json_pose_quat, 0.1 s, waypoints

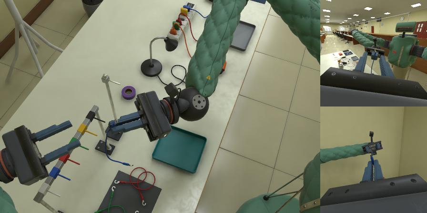R 728 113 439, 72 66 19, 64 -75 19, 5. L 798 180 483, -69 -72 3, -70 67 -24, 36. Camera 527 397 1079, 16 -49 -86, -95 -31 0
{"right": {"position": [0.728, 0.113, 0.439], "rotation": [0.210, -0.567, -0.288, -0.743], "gripper": 0.005}, "left": {"position": [0.798, 0.180, 0.483], "rotation": [0.621, 0.195, -0.670, 0.357], "gripper": 0.036}}

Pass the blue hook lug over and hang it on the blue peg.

{"right": {"position": [0.746, 0.173, 0.377], "rotation": [0.117, -0.662, -0.162, -0.722]}, "left": {"position": [0.800, 0.183, 0.482]}}
